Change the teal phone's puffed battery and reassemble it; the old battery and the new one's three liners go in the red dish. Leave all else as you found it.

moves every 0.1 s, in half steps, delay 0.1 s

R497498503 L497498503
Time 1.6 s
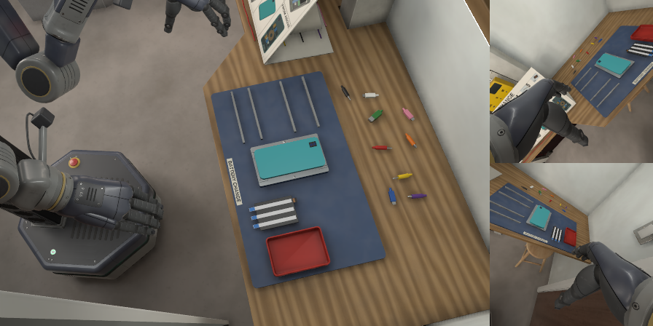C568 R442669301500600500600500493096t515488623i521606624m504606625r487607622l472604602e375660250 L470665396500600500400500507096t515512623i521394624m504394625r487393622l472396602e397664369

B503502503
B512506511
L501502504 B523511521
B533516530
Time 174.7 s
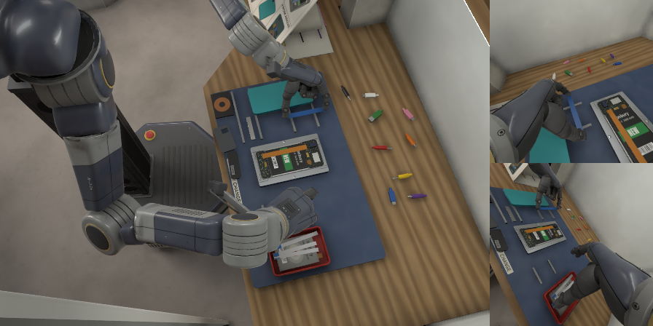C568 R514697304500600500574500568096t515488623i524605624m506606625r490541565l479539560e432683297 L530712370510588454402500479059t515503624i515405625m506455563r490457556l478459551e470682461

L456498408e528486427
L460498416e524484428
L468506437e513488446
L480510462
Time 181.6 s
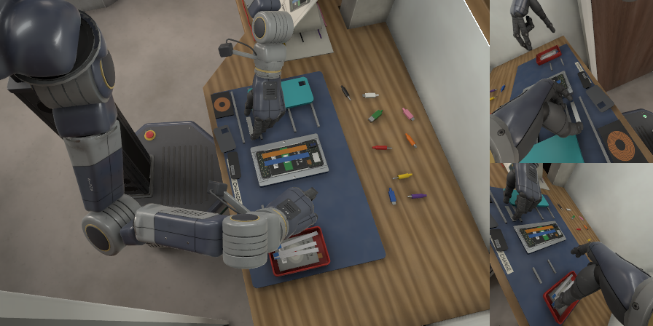C568 R514697304500600500574500568096t515488623i524605624m506606625r490541565l479539560e432683297 L497717366470595494479500598034t515487625i515419626m506456575r490460566l478461560e489658470

L501518504500504500500
L500518503
L499512501
hold
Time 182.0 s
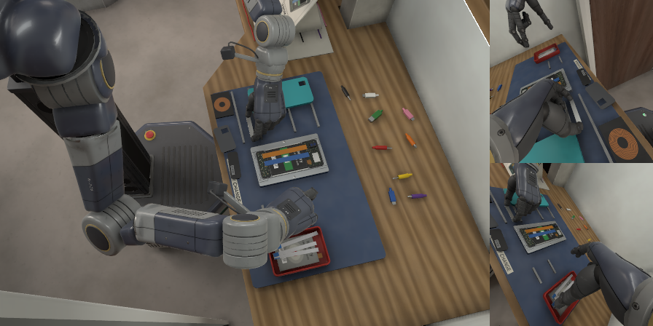C568 R514697304500600500574500568096t515488623i524605624m506606625r490541565l479539560e432683297 L497720367470595494480500598034t515487625i515419626m506456575r490460566l478461560e488659469

hold
Lt500496500i500504500
Lt500489500i500511500
Lt500494499i500506499m500500499r500500499l500500499
Lt500487498i501512498m500500497r500500497l501500497
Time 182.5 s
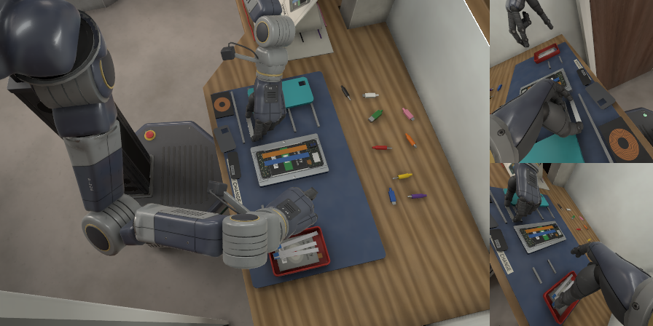C568 R514697304500600500574500568096t515488623i524605624m506606625r490541565l479539560e432683297 L498720367470595494480500598032t515486625i515421626m506456575r490460566l478461560e488660469

Lt501482496i502517496
Lm500500497r500500497l501499497
Lm500500497r500500497l501500497
Lt500483497m500500497r500500497l500500498
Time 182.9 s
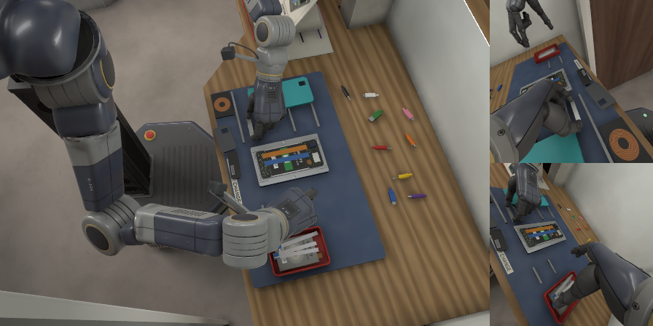C568 R514697304500600500574500568096t515488623i524605624m506606625r490541565l479539560e432683297 L498720367470595494480500598029t516483624i516423625m506456572r490460563l479461557e488660469

Lm500500497r500500497l500500498
hold
Lm500500497r500499497l500499498
hold
Lm500500497r500499498l500499498
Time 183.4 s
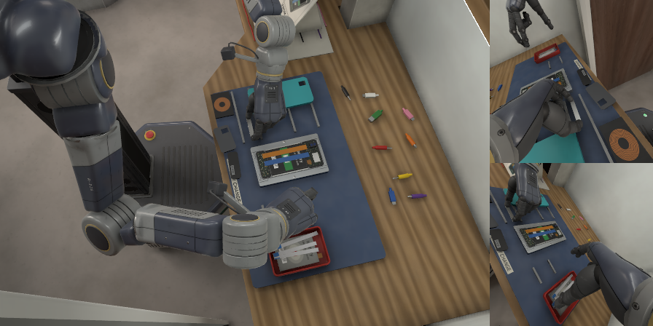C568 R514697304500600500574500568096t515488623i524605624m506606625r490541565l479539560e432683297 L498720367470595494480500598029t516483624i516423625m506456567r490460559l479460554e488660469

hold
L496502504m500499498r499499498
L496498504
L497494503m500499498r499499499l500499499
L497488503
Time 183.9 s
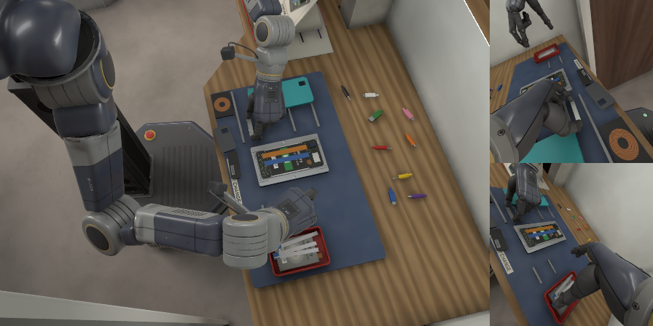C568 R514697304500600500574500568096t515488623i524605624m506606625r490541565l479539560e432683297 L497720367470595494480500598029t515483624i516423625m506455564r490458556l478459552e488660469

L499476501
L501464499e513478502
L518464490e518476490
L537472478e517484471
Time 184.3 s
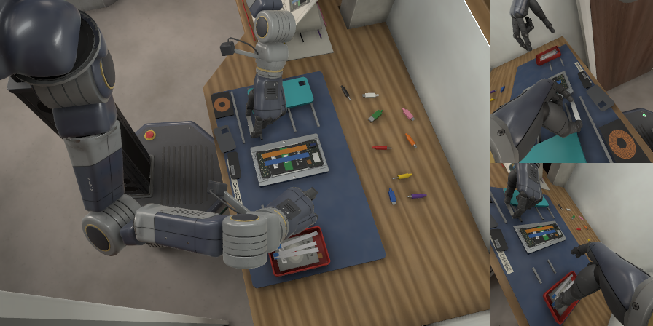C568 R514697304500600500574500568096t515488623i524605624m506606625r490541565l479539560e432683297 L498715367470595494480500598029t515483624i516423625m506455562r490458556l478458551e489657470

L557484465e518490451
L572494457e521492436
L578496455e520492426
L578496455499498499500e516488422
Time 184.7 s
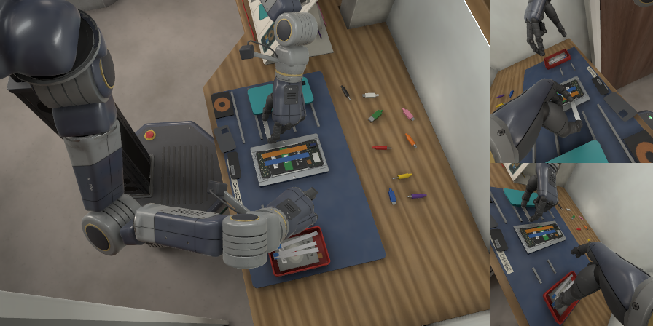C568 R514697304500600500574500568096t515488623i524605624m506606625r490541565l479539560e432683297 L510712359470595494480499598029t515483624i516423625m506455562r490458556l478458551e494654460

L576498456499498499500
L569500460
L548506473
L529512485
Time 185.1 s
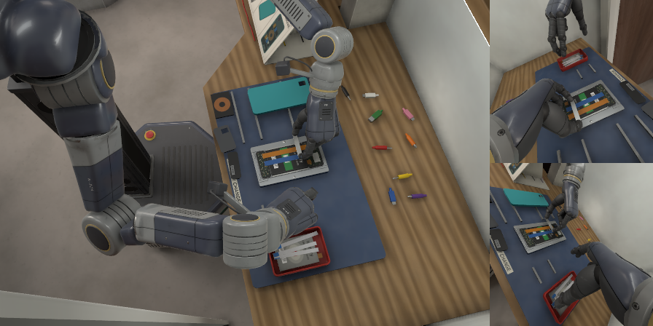C568 R514697304500600500574500568096t515488623i524605624m506606625r490541565l479539560e432683298 L527711349469595494480500598029t515483624i516423625m506455562r490458556l478458551e496651441

L514508495
L501502501
hold
hold
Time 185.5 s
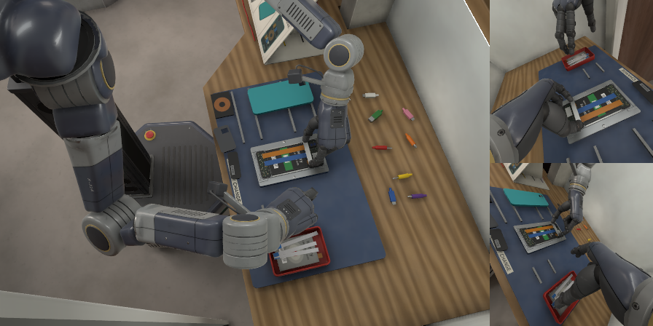C568 R514697304500600500574500568096t515488623i524605624m506606625r490541565l479539560e432683298 L531713347470595494480500598029t515483624i516423625m506455562r490458556l478458551e495651435

L500504503500498500500
L500510503500496500500
L500510503
L498508504
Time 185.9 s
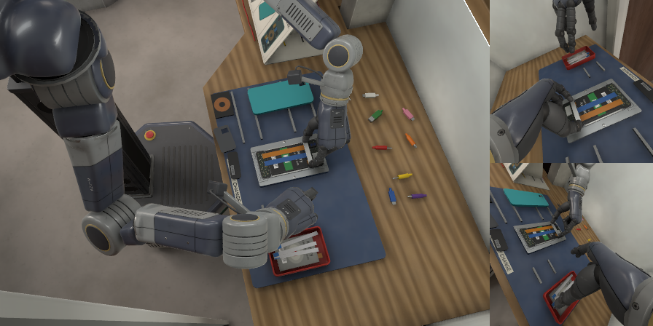C568 R514697304500600500574500568096t515488623i524605624m506606625r490541565l479539560e432683298 L531715347470595494478500598029t515483624i516423625m506455562r490458556l478458551e495652435

L497508503
L497510503
L497514503
L497520503
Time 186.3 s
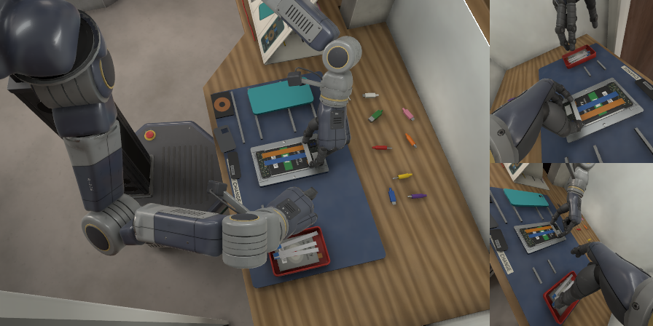C568 R514697304500600500574500568096t515488623i524605624m506606625r490541565l479539560e432683298 L532716347470595493478500598029t515483624i516423625m506455562r490458556l478458551e495652434

L498522504
L498524504
L497524505
hold
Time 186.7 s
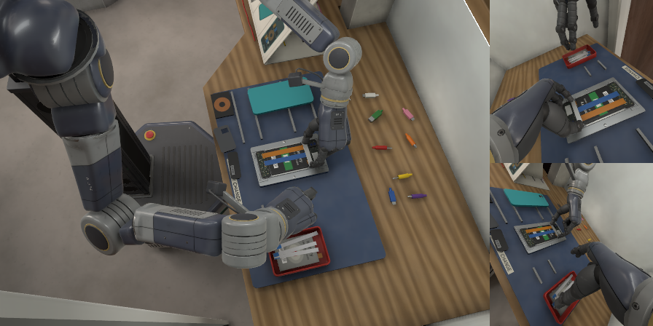C568 R514697304500600500574500568096t515488623i524605624m506606625r490541565l479539560e432683298 L532716346470595492478501598030t517485624i517425625m506455562r490458556l478458551e494652433

hold
L495518507t499483498i500514498m500500501r500499500l500500501
L494512505t499492499i499505500m500501505r501501502
L494508505t498503500i498495500m500503508r500501505l501501504
L494504505t499506500i499491500m500501507r500502509l501502505
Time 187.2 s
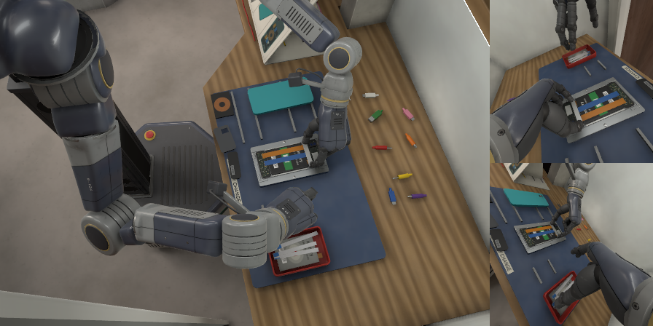C568 R514697304500600500574500568096t515488623i524605624m506606625r490541565l479539560e432683297 L532716347470595493478500598030t516484624i516424625m506455564r490458557l478458552e495652433

L496500504t499508500i499490500m500500506
L496496504t499509500i499490500m500499505
L496492504t499506500i500497500r500500502l500500502
L497488503t500501500i500501500
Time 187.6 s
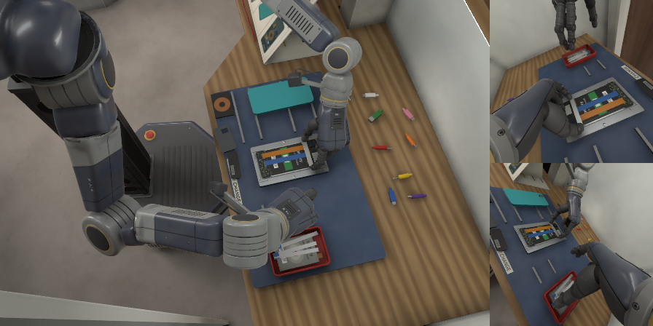C568 R514697303500600500574500568096t515488623i524605624m506606625r490541565l479539560e432683297 L532716347470595493478500598041t515491624i515414625m506457573r490460565l478460557e495653434

L497484503t500498500l500500502
L494482502e507488507
L481488514
L462494529l501501501
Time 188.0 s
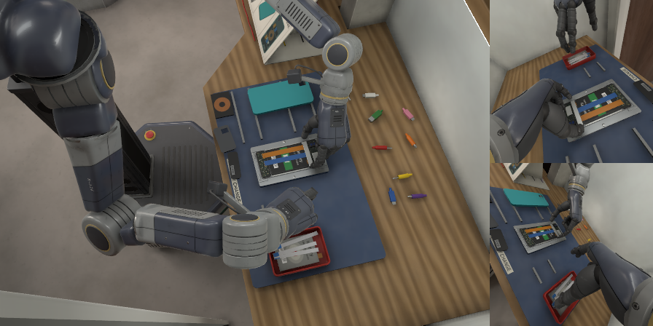C568 R514697304500600500574500568096t515488623i524605624m506606625r490541565l479539560e432683297 L531713347470595493478500598041t515491624i515415625m506456574r490460566l478460559e496651436

L438498545
L423496555500500503500
L414498560e484512590
L411498563500502503500e479508588
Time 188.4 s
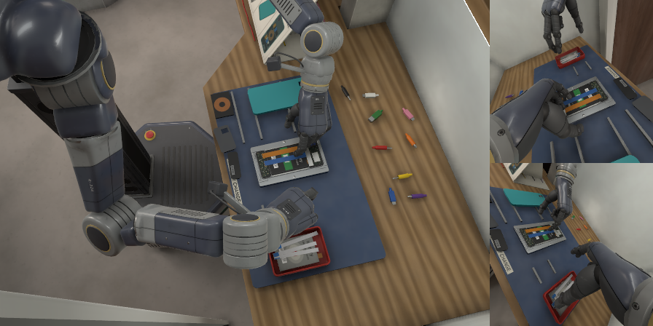C568 R514697304500600500574500568096t515488623i524605624m506606625r490541565l479539560e432683297 L519712356470595493478500597040t515491624i515415625m506456575r490460566l479461560e495654453

R499500501 L409500563e471510585
L410500561500502503500e467510580
L411498563e463508576
L411500563500502503500e458506573
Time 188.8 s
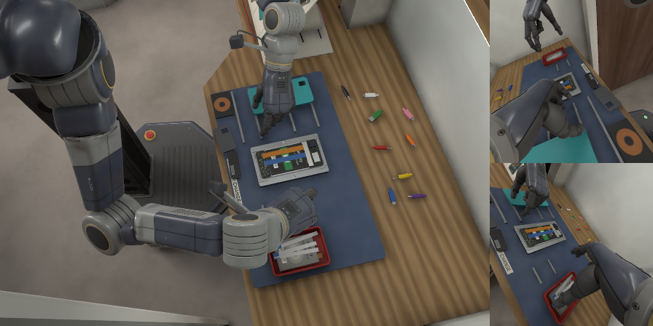C568 R514697304500600500574500568096t515488623i524605624m506606625r490541565l479539560e432683297 L500712369469595493478500598040t515491624i515415625m506456575r490460566l479461560e489656472

L416500559e457504565
L426504552e459502556
L453518534e470508532
L479530516e484512509
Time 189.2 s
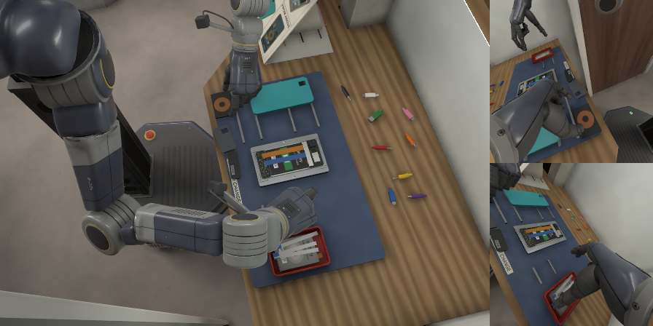C568 R514697304500600500574500568096t515488623i524605624m506606625r490541565l479539560e432683297 L482713382468594493479500598040t515491624i515415625m506456575r490460566l479461560e479657488

L494524505
L499508501501500501500
hold
hold
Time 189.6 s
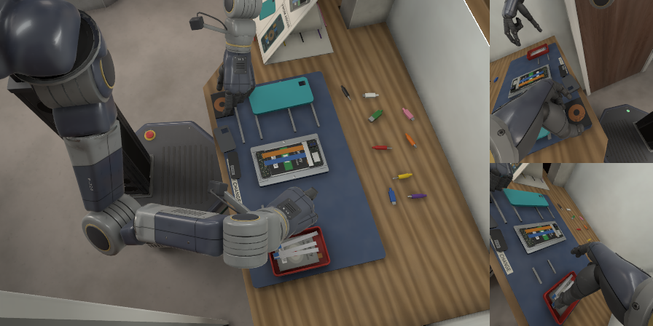C568 R514697304500600500574500568096t515488623i524605624m506606625r490541565l479539560e432683297 L480717384467594493479500598040t515491624i515415625m506456575r490460566l479461560e477659489

L497508503
L497516503
L499516501499502501500
L499512501
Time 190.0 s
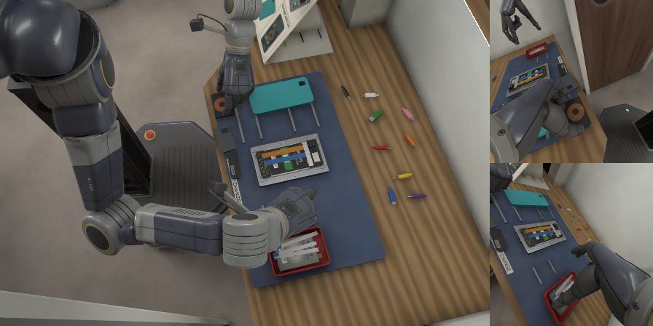C568 R514697304500600500574500568096t515488623i524605624m506606625r490541565l479539560e432683297 L479719384467594493479499598040t515491624i515415625m506456575r490460566l479461560e476660489

hold
hold
Lt500496500i500505500
Lt500489500i500511500
Lt500493500i500507500m500500499r500500499l500500499
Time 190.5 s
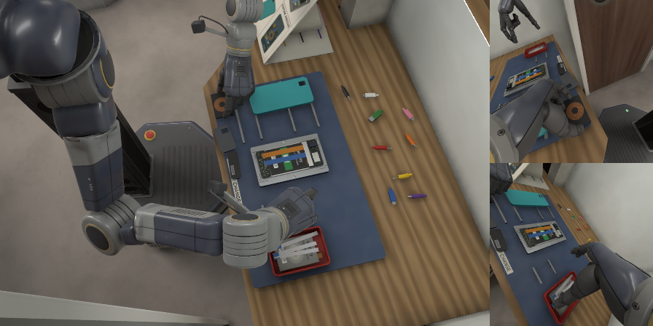C568 R514697304500600500574500568096t515488623i524605624m506606625r490541565l479539560e432683297 L479720384466594493480500598040t515491624i515416625m506456575r490460566l479461560e476661488

L499502501501500499500t501486499i501514499m500500497r500500497l500500497
Lt501483497i502519497
Lm500500497r500500497l501500497
Lm500500497r500500497l501499497
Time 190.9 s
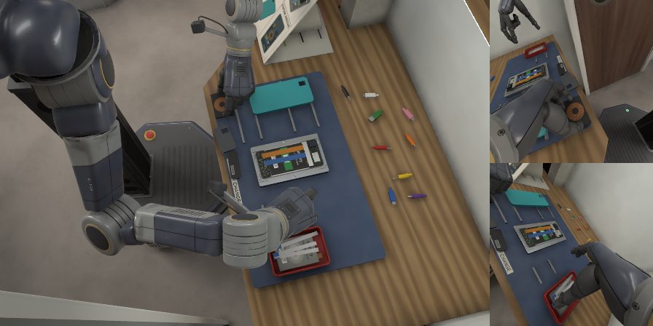C568 R514697304500600500574500568096t515488623i524605624m506606625r490541565l479539560e432683297 L480720384467594493480500598033t516486625i516420625m506456572r490460564l479461557e476661488

Lm500500497r500500497
Lm500500497r500500497l500500498
Lm500500497r500500497l500500498
hold
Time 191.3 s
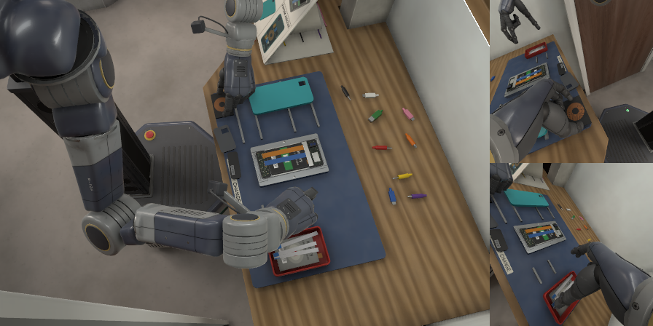C568 R514697304500600500574500568096t515488623i524605624m506606625r490541565l479539560e432683297 L480720384467594493480500598033t516486624i516420625m506456568r490460560l479460554e476661488

Lm500500497r500499498l500499498
hold
Lm500500497r500499498
L497500503
L497498503m500499498r500499499l500499499
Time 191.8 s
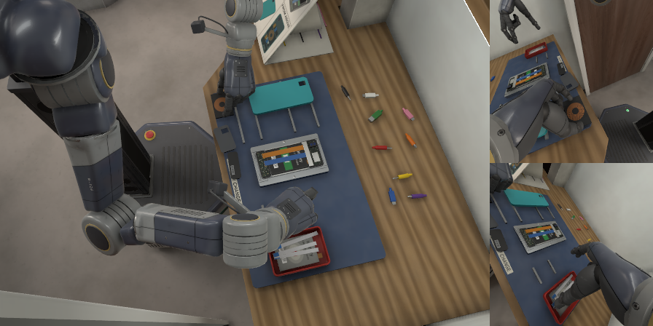C568 R514697304500600500574500568096t515488623i524605624m506606625r490541565l479539560e432683297 L480720384467594493480500598033t516486624i516420625m506456564r490459558l479459552e476661488

L496494501
L496488501
L499472501r499498499
L503460497
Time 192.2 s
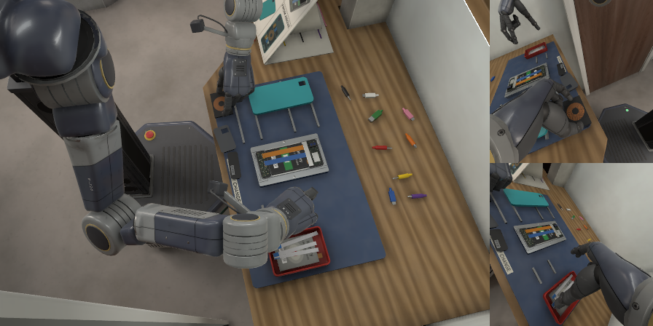C568 R514697304500600500574500568096t515488623i524605624m506606625r490541565l479539560e432683297 L479719384467594493480500598034t516486624i516420625m506455562r490459557l478458551e476660489

L518464481
L538476461e539488460
L556488442e547490439
L566494430e547496426
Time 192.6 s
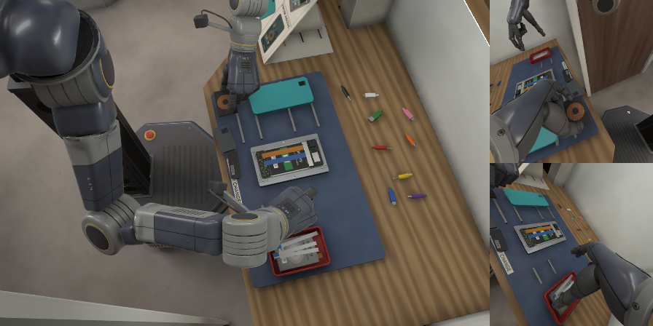C568 R514697304500600500574500568096t515488623i524605624m506606625r490541565l479539560e432683297 L484712380467594494480500598034t516486624i516420625m506455562r490457556l478458551e481657485

L569498427e541498420
L571498429e536496417
L571498429e530494414
L569498430e525492411
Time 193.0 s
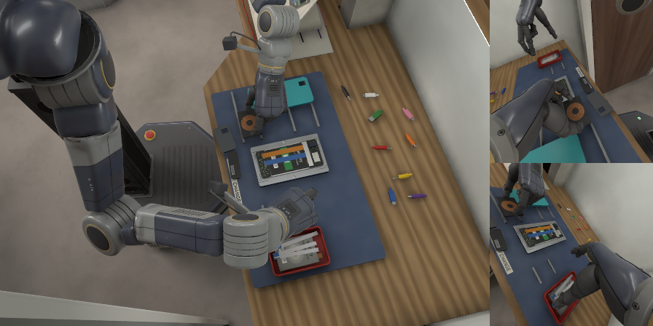C568 R514697304500600500574500568096t515488623i524605624m506606625r490541565l479539560e432683297 L499711364466594494480499598034t516486624i516420625m506455562r490457556l478458551e491656467

L568500432e519488410
L563500436
L547506453
L527512473
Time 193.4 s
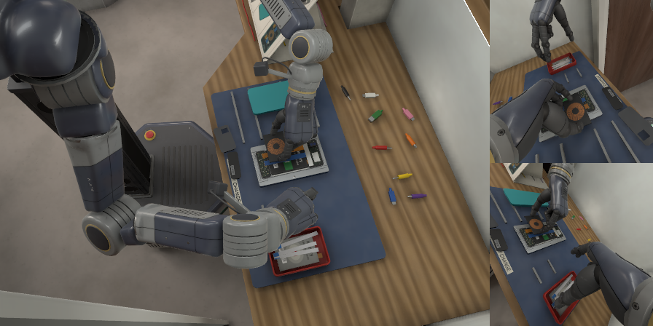C568 R514697304500600500574500568096t515488623i524605624m506606625r490541565l479539560e432683297 L514711348466594494480499598034t516486624i516420625m506455562r490457556l478458551e495653446

L513510491
hold
hold
hold
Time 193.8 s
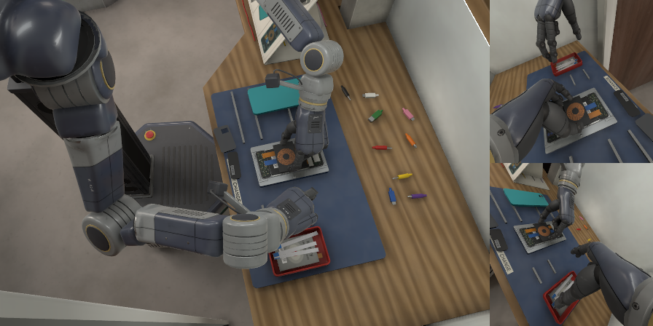C568 R514697304500600500574500568096t515488623i524605624m506606625r490541565l479539560e432683297 L518713344466594494480499598034t516486624i516420625m506455562r490457556l478458551e495654440

L500506503499498499500
L500512503
L500512503500498500500
L500510503
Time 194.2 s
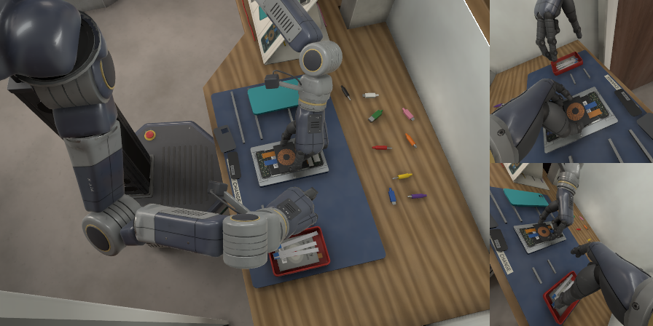C568 R514697304500600500574500568096t515488623i524605624m506606625r490541565l479539560e432683297 L519714344467594493479500598034t516486624i516420625m506455562r490457556l478458551e495654440

L499508501
L499508501
L498514504
L498518504
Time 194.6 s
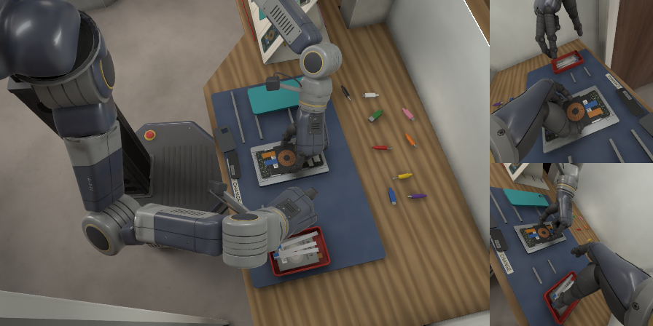C568 R514697304500600500574500568096t515488623i524605624m506606625r490541565l479539560e432683297 L519716344467594492478500598034t516487624i516420625m506455562r490457556l478458551e494655440

L498522504
L498524504
hold
hold
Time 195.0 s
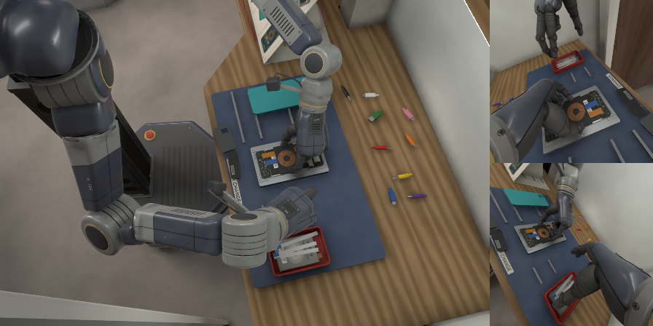C568 R514697304500600500574500568096t515488623i524605624m506606625r490541565l479539560e432683297 L519716344467594492478501598035t518488624i517421625m506455562r490457556l478458551e494656439

L497516505i500516498
L497510505t498486499i499511499m500500503r500501502l500501501
L497506505t498495500i499502500m500501506r500501503l501502506
L497502505t498502500i499496500m500501510r500502508l501502505
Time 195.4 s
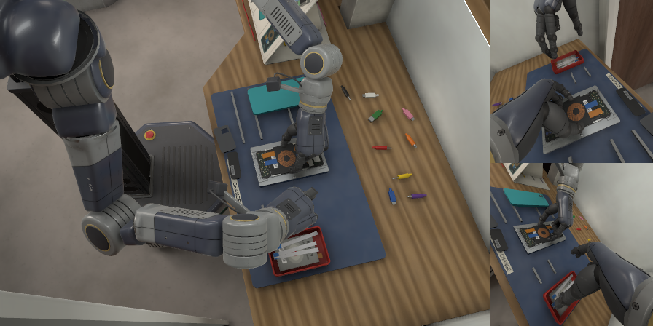C568 R514697304500600500574500568096t515488623i524605624m506606625r490541565l479539560e433683297 L519716344467594492479500598035t517488624i516421625m506455564r490458557l478459551e494656439

L496500504t498503500i499495500m500501508r500501505l501501507
L496496504t497504500i498495500m500500506
L497494503i498495500r500500502l500500502
L497490503t498503500i498496500r500500502l500500501
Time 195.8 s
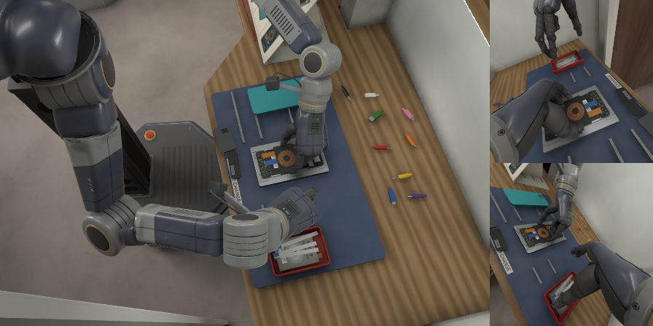C568 R514697304500600500574500568096t515488623i524605624m506606625r490541565l479539560e432683297 L519716344467594493478500598038t515490624i515417625m506457574r490459563l479461559e494656440

L497484503t500501500i500499500r500500502e507486502
L496482504t501499500i501501500r500500502
L481486509t501499500i501502500
L465492515r500501501
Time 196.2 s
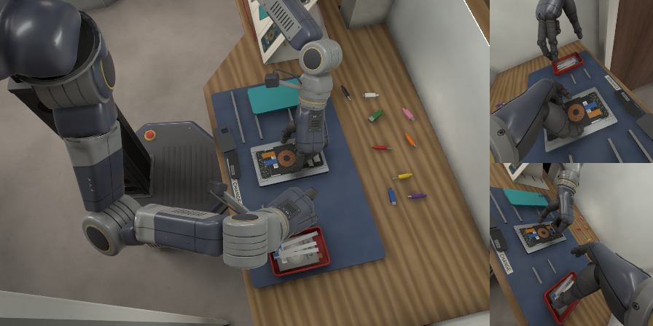C568 R514697304500600500574500568096t515488623i524605624m506606625r490541565l479539560e432683297 L518713345467594493478500598040t515491624i515415625m506456574r490459565l479461560e495653441

L448498525
L433498533500500497500
L421500538e494502559
L417500539
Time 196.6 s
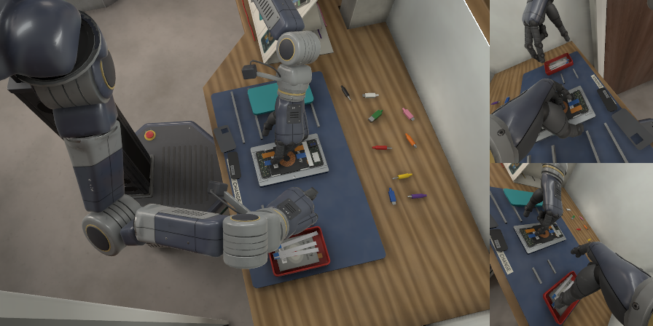C568 R514697304500600500574500568096t515488623i524605624m506606625r490541565l479539560e432683297 L506712350468595493478500598039t515490624i515416625m506456574r490460566l479461560e494655451

L416498538501502499500
L416500538500502497500
L424502535e489500542
L437506529500500500500
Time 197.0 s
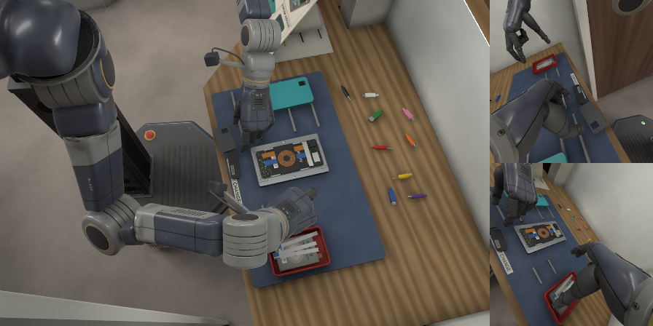C568 R514697304500600501574500568096t515488623i524605624m506606625r490541565l479539560e432683298 L488713358470595493479501598039t515490624i515416625m506456574r490460566l479461560e492656464

L462516518
L483526507
L497518503
L499506501
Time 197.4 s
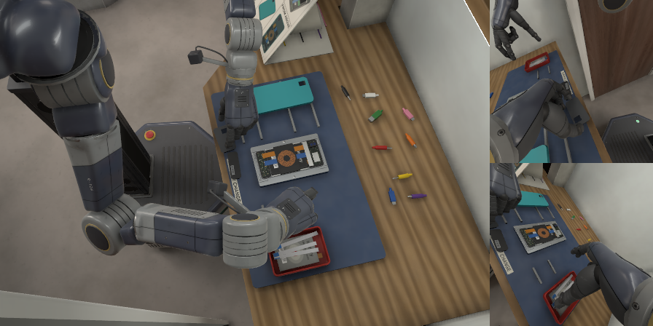C568 R514697304500600500574500568096t515488623i524605624m506606625r490541565l479539560e432683297 L481717362470595493479500598039t515490624i515416625m506456575r490460566l479461560e490657468

hold
hold
L499502501501496499500
L499504499501492499500
L497504497500492500500
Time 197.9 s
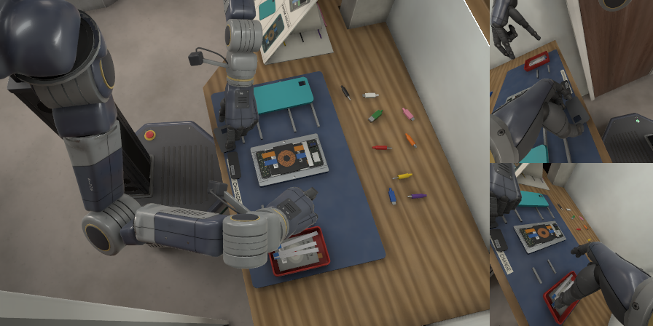C568 R514697304500600500574500568096t515488623i524605624m506606625r490541565l479539560e432683297 L482717361470595493478500597039t515490624i515416625m506456575r490460566l479461560e490658468

L496504498499492499500
L497504500499492499500
L497504500500492500500
L497504500500492500500
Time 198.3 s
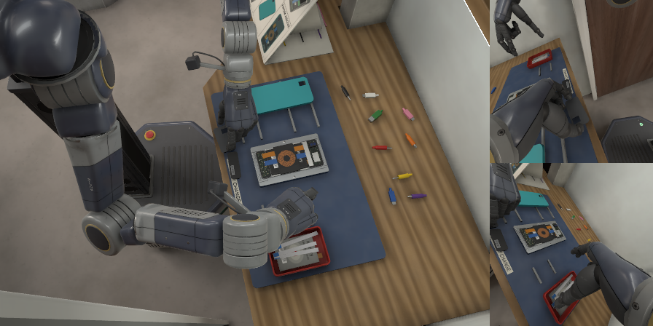C568 R514697304500600500574500568096t515488623i524605624m506606625r490541565l479539560e432683298 L481718361471595491471500596039t515490624i515416625m506456575r490460566l479461560e489659468

L497506500500492500500
L497508500e500502497
L497510500
hold
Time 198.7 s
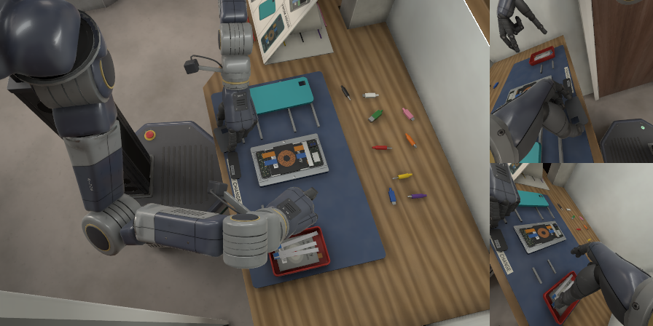C568 R514697304500600500574500568096t515488623i524605624m506606625r490541565l479539560e432683297 L481720360471595490466500594039t515490624i515416625m506456575r490460566l479461560e488661468

hold
Lt500496500i500504500
Lt500489500i500505500
Li500505500
Li500505500
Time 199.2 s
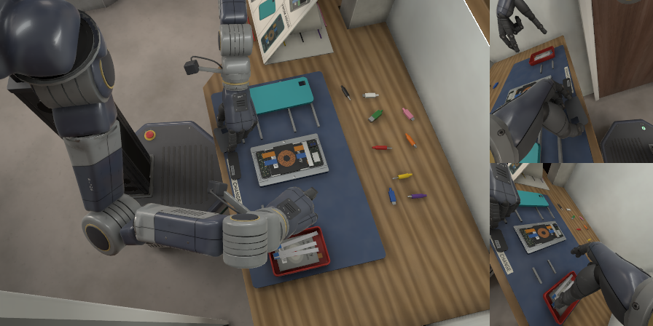C568 R514697304500600500574500568096t515488623i524605624m506606625r490541565l479539560e432683297 L481720360471595489466500594038t515489624i515418625m506456575r490460566l479461560e488661468

Lt499497500i500505500
Lt499497500i500505500
Lt499502500
Lt499496499m500500499
L498506504t500489498i501510499m500500497r500500498l500500498
Lt500482497i501517497r500500497l501500497
